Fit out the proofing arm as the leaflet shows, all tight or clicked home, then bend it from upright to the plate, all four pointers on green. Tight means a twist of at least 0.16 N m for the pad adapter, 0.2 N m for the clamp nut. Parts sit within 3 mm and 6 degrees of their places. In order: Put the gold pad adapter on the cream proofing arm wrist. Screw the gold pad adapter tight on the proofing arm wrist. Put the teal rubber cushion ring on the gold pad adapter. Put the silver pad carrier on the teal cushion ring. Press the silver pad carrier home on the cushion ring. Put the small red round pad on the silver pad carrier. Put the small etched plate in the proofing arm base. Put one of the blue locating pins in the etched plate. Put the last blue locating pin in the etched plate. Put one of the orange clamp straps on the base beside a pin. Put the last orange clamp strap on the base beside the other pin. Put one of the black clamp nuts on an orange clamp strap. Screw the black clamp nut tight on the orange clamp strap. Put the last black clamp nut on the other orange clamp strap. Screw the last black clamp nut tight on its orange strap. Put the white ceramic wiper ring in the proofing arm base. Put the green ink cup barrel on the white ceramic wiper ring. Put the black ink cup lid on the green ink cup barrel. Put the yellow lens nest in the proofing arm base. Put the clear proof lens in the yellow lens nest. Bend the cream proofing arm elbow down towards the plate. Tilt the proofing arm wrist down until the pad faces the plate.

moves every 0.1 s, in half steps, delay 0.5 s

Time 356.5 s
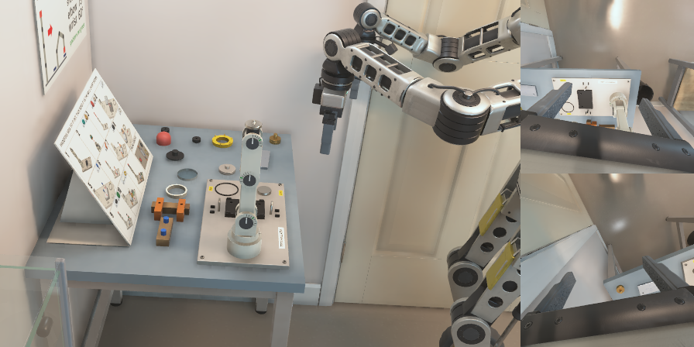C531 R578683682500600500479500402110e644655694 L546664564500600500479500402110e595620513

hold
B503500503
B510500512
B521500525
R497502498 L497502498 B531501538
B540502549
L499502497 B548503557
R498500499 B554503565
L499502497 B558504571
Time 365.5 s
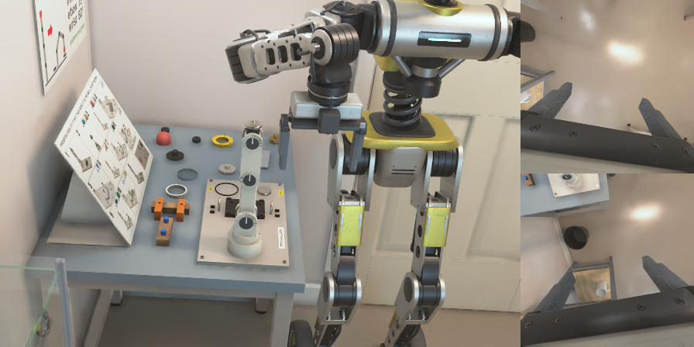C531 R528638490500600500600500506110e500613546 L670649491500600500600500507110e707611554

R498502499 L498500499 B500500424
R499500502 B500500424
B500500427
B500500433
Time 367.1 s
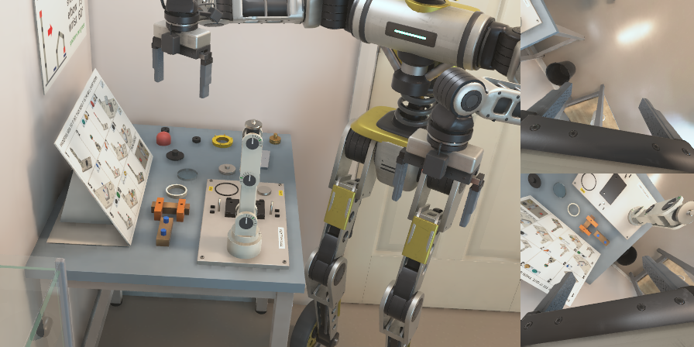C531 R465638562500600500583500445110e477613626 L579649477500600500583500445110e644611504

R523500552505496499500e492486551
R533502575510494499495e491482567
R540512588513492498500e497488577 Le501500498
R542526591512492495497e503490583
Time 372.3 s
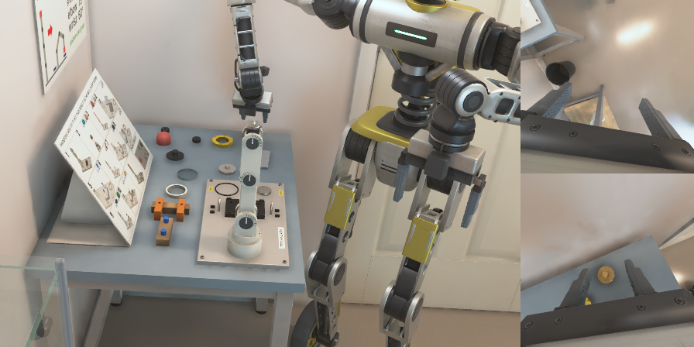C531 R507718696511583555598500481057e492604686 L580649477500600500584500445110e644611504

R500508500
R500520500
R500536500
R500544500
R500538500
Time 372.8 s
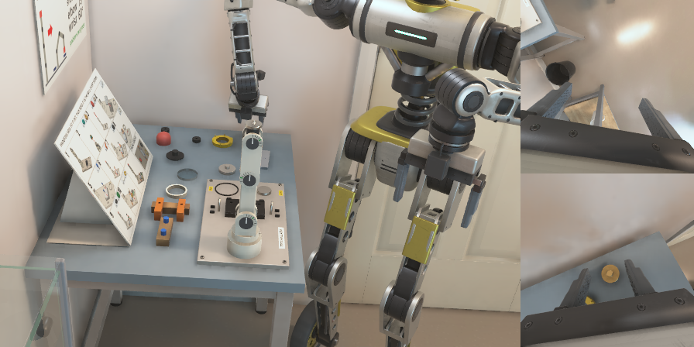C531 R505721696511583555598500481057e491607685 L580649477500600500584500445110e644611504

R500526500
R500512500
hold
hold
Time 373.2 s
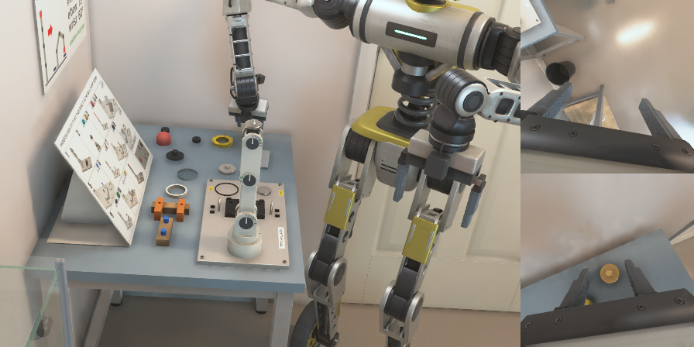C531 R505726696511583555598500481057e489611683 L580649477500600500584500445110e644611504

R500500500499500502465
hold
hold
hold
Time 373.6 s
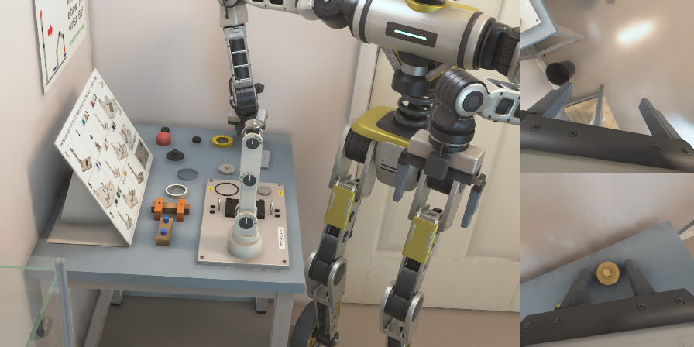C531 R505732696511583555598500481057e487616680 L580649477500600500584500445110e644611504

R500494500
R500480500
R499458497
R499430497
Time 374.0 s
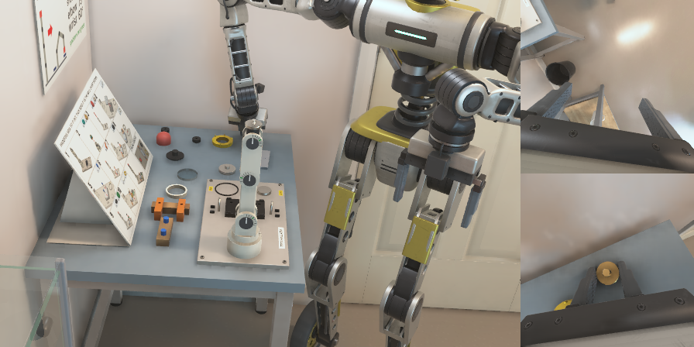C531 R505732696510583555598500481035e487616680 L580649477500600500584500445110e644611504

R498424476499506502500e530434536
R494438439495514504500e529456530
R492456410494522503500
R491472396493526505500
R490476393493528505500
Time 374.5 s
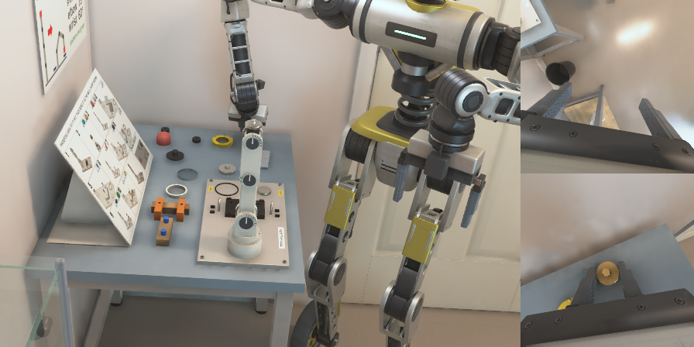C531 R505727696510583554598500481035e489612682 L580649477500600500584500445110e644611504

R490470393493528505500
R491460396493528505500
R493450401494528503500
R491442407494528503500
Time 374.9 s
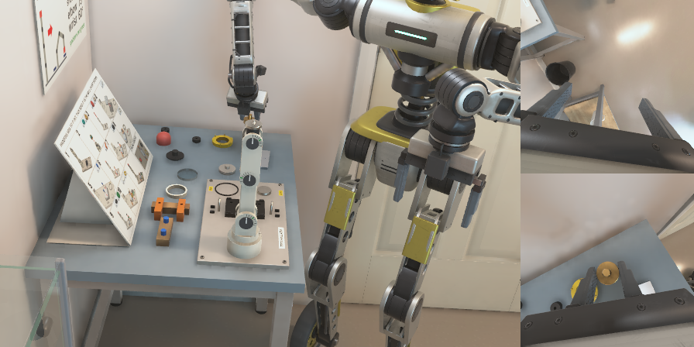C531 R504713681514586550595502469035e494602688 L580649477500600500584500445110e644611504

R493434413494528503500
R492428417495528501500
R494426418496526500500
R493426420496528500500
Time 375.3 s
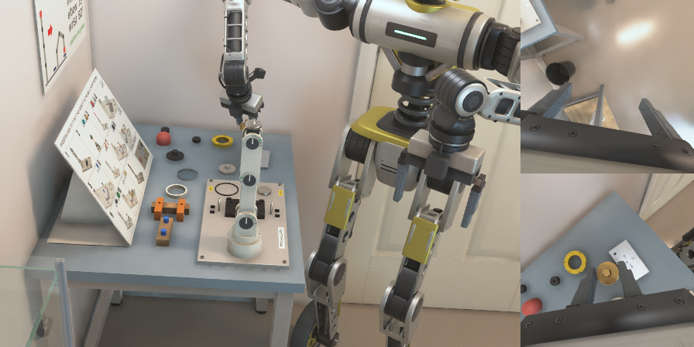C531 R502706661520588542588504452035e492605687 L580649477500600500584500445110e644611504

R493426420497528501500
R493424420498528499500
R493424420497526498500
R491424419497526498500
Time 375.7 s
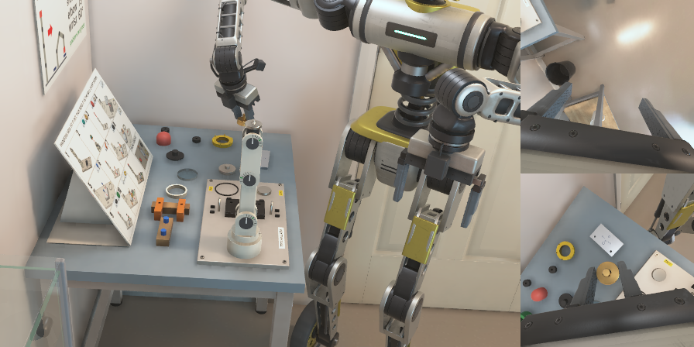C531 R500692642526591533575503434035e491606686 L580649477500600500584500445110e644611504

R493424420498528496500
R493424420499528497500
R494426418499528497500e473506436
R494430414499528495500e475498432
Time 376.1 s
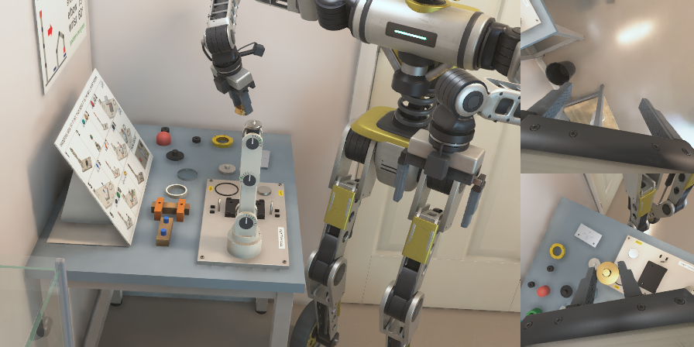C531 R499675624532591525560501420035e487610680 L580649477500600500584500445110e644611504

R492436410499530495500e479498425
R491444404501532494500
R492454398501534491500
R492466394501536491500
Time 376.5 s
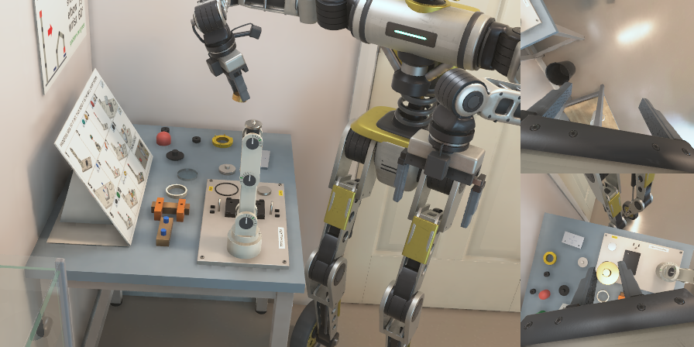C531 R497658606538591516542499409035e481614669 L580649477500600500584500445110e644611504

R490478393501536491500
R491488396502534489500
R492498403502532489500
R492506426501524491500
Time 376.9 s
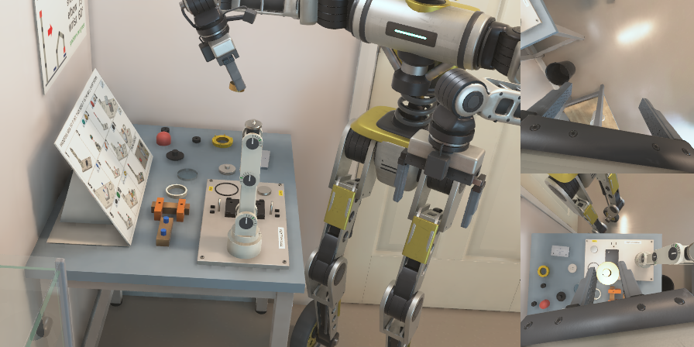C531 R495644586545589507520497402035e476614652 L580649477500600500584500445110e644611504

R494516458500514496500
R497518482500508500500
hold
hold
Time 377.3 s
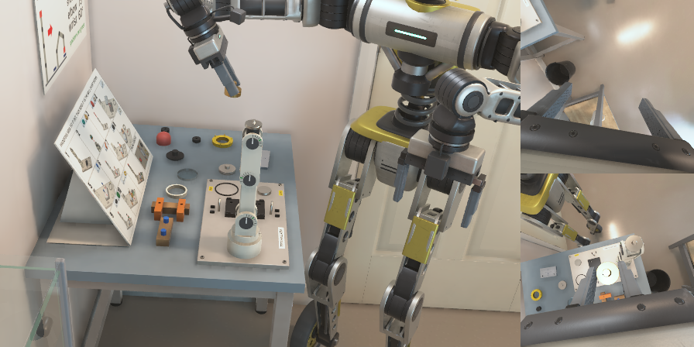C531 R493638564552585496494499400035e476614634 L580649477500600500584500445110e644611504

hold
R510500499
R523500497
R542502494e499496502
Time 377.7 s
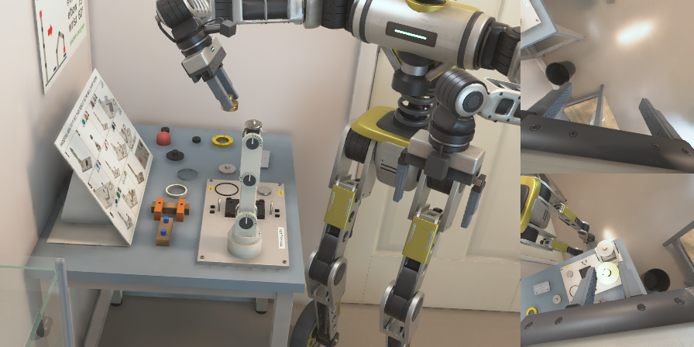C531 R492641552555583490481500402035e477615626 L580649477500600500584500445110e644611504

R555504493499500497500
R550512494
R534520497
R517522498
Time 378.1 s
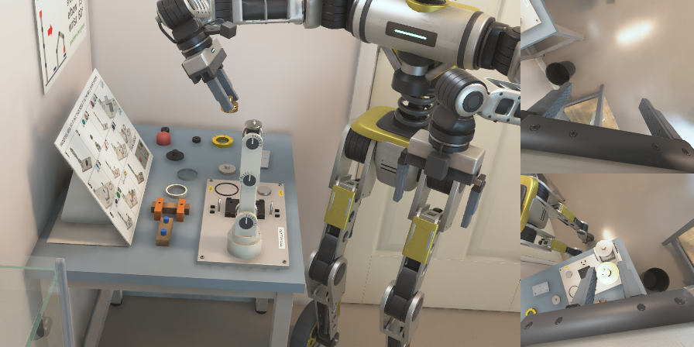C531 R493641552554583490481500402035e477615626 L580649477500600500584500445110e644611504

R505516499
R500508500
hold
hold
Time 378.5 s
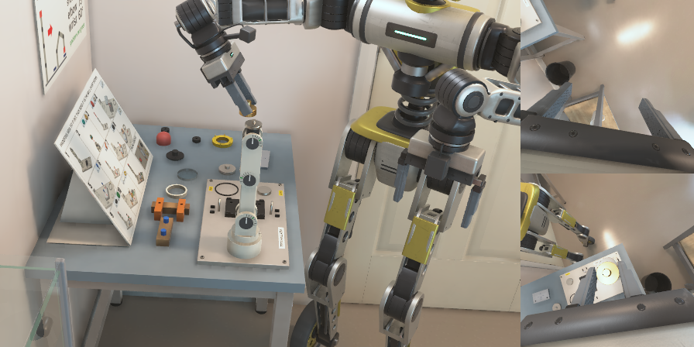C531 R504643551555583489481500402035e477616626 L580649477500600500584500445110e644611504

R497502501499500502514
R497502501499500502512
R500500500500500500500
hold
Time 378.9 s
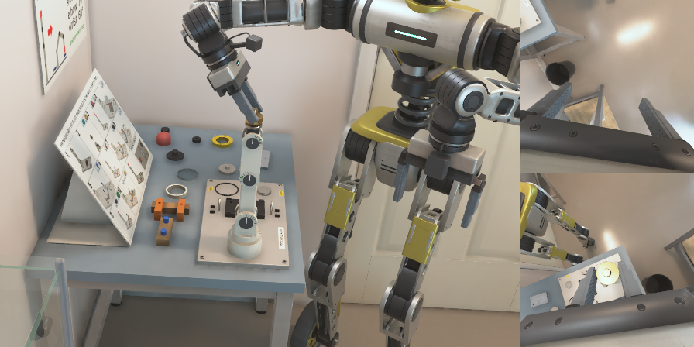C531 R505646551555583489481500402035e477617627 L580649477500600500584500445110e644611504

R501500498501500503500
R500502500500500507500
R500502500502500513500
R498502499503500518500
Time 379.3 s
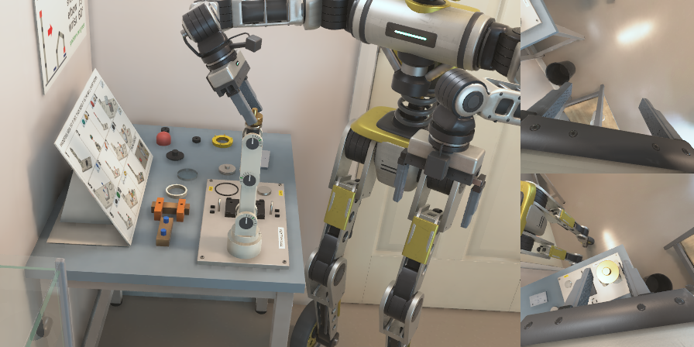C531 R505646551555583489481500402047e477617627 L580649477500600500584500445110e644611504

R498502499504500521500
R499502502504500521500
R499502502503500523500
R497502501505500524500
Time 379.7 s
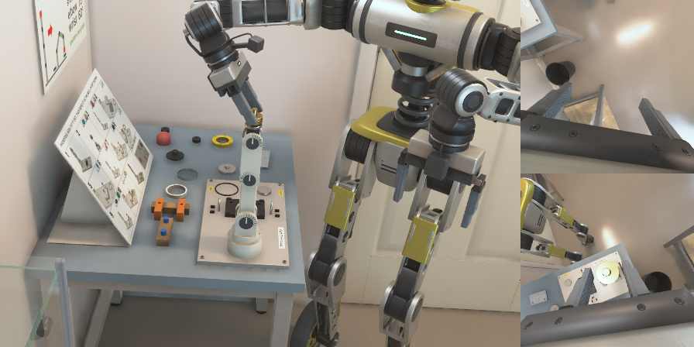C531 R505647551552585490481500402047e477617626 L580649477500600500584500445110e644611504

R498502499506500522500
R498502499504500521500
R499502502503500523500
R499502502505500524500
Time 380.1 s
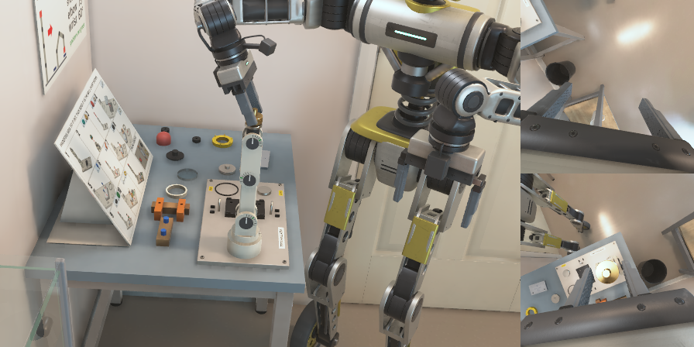C531 R504647551536593493481499402047e477614624 L580649477500600500584500445110e644611504

R497502501506500522500
R497500501504500521500
R497502501502500520500
R498506499501500514500
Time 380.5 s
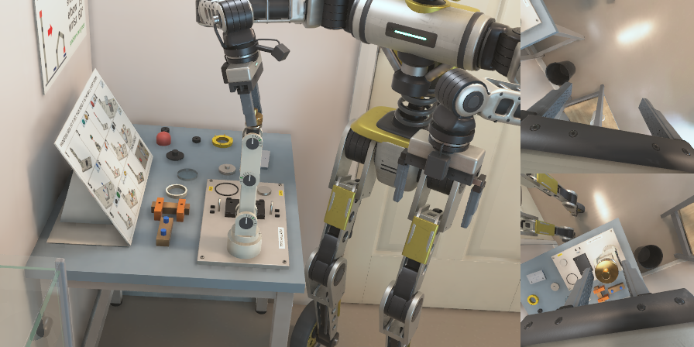C531 R504648551520598496481500402047e478611621 L580649477500600500584500445110e644611504

R500506500502478508500
R500502500501442503500
R500500500500416500500e501494498
R500500500500408500500
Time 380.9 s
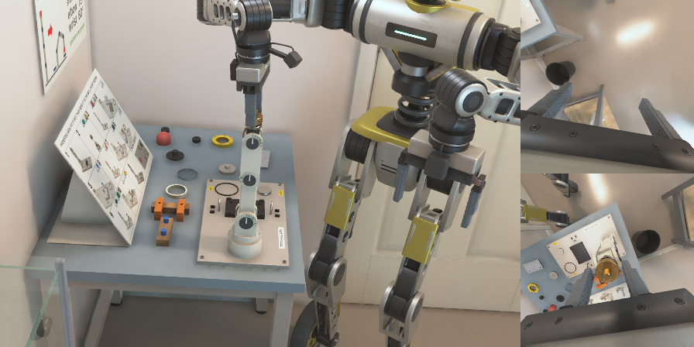C531 R504648551505600499481500402047e478610618 L580649477500600500584500445110e644611504

R500500500500408500500
R500500500500408500500
R500500500500408500500
R500500500500408500500
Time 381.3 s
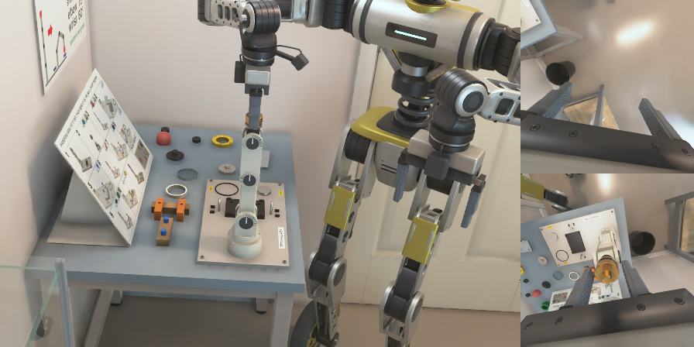C531 R503649551500600500509500400047e479609617 L580649477500600500584500445110e644611504

R500500500500428500500
R500500500500466500500
hold
hold
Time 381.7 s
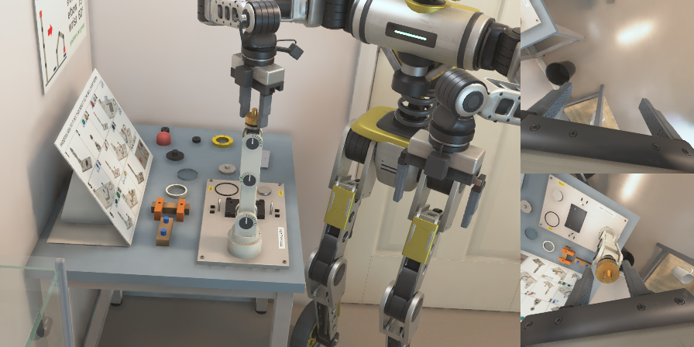C531 R503649551500600500577500436047e479609617 L580649477500600500584500445110e644611504

R500500500500500500475
hold
hold
hold
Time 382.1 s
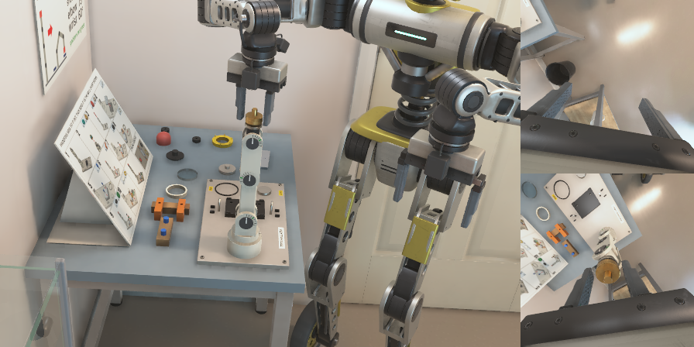C531 R503649551500600500593500464047e479610617 L580649477500600500584500445110e644611504

R497500501500524500500e501492498
R497500501502566501500
R497500501500594500500
R497500501500604500500
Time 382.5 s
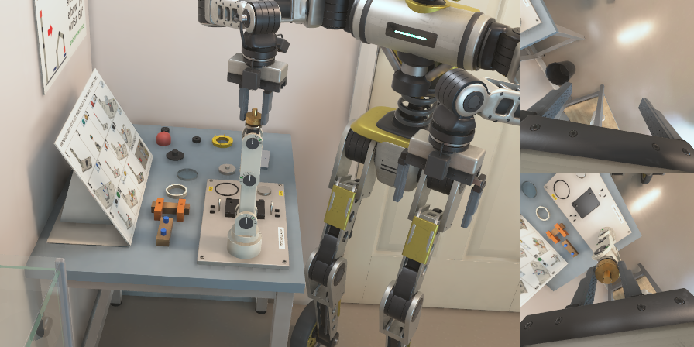C531 R504649551500600500594500465035e479610617 L580649477500600500584500445110e644611504

R497500501500604500500e501494498
R497500501500604500500
R497500501500606500500
R497500501500606500500
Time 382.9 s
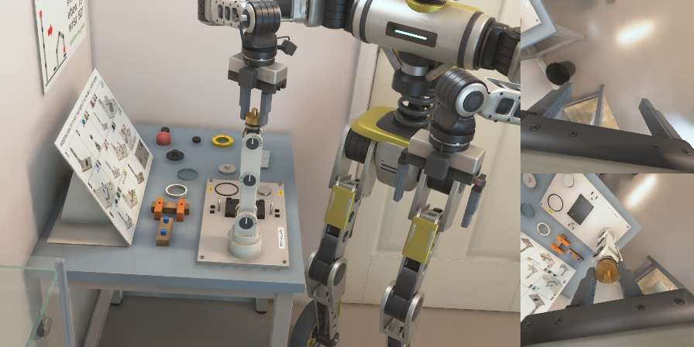C531 R504649551500600500578500437035e479609617 L580649477500600500584500445110e644611504

R497500501500606500500e501494498
R497500501502606501500
R497500501500582500500
R498500499500540500500
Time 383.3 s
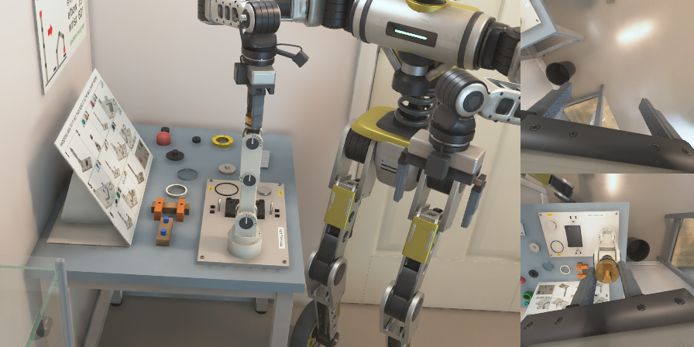C531 R504649551500600500502500400035e479609617 L580649477500600500584500445110e644611504

hold
hold
R497500501500500500514
R497500501500500500511
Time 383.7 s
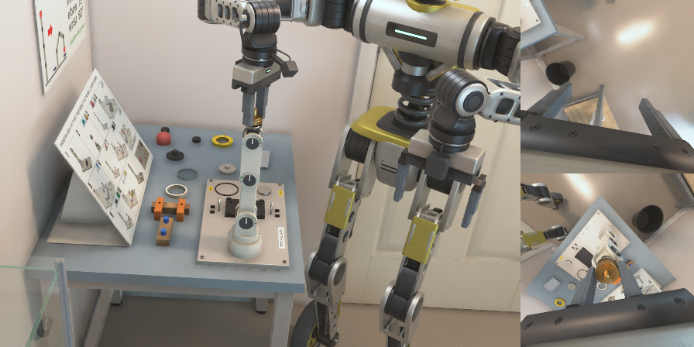C531 R504649551500600500436500424035e479609617 L580649477500600500584500445110e644611504

hold
hold
R503498499500492500500
R501500498500454500500
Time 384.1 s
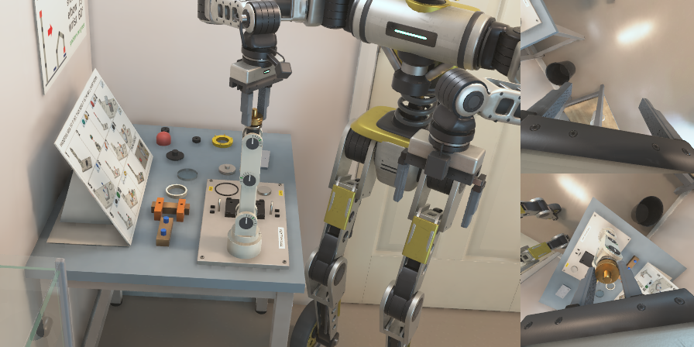C531 R503649551500600499432500427043e479609617 L580649477500600500584500445110e644611504

R500500500500412500500
R500500500502394501500e500500500
R500500500500390500500
R500500500500388500500
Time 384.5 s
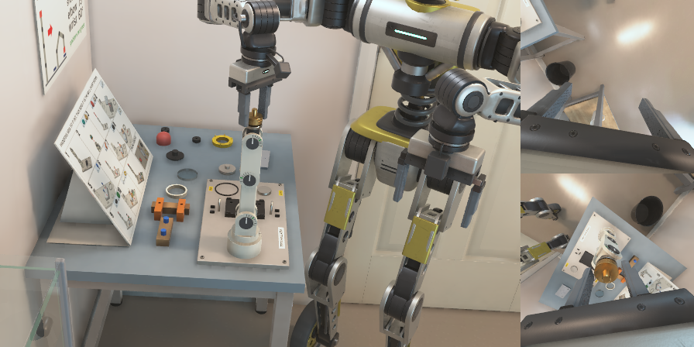C531 R503649551500600500432500426046e479609617 L580649477500600500584500445110e644611504

R499500502500390500500e501496498
R500500500500390500500
R500500500500390500500
R500500500500388500500
